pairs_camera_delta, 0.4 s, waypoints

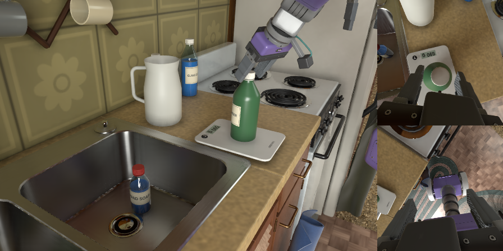R 513 -294 887, -1 90 44, 98 -9 19, 94. L 157 -134 776, -32 52 79, 83 -24 50, 58. Camera 1333, 1 -90 -44

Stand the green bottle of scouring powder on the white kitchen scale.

R: position x=+0 y=+0 z=+0 | L: position x=+13 y=-39 z=-41 rotation rx=+0.1 ry=+0.0 rz=+0.0 grip=+36
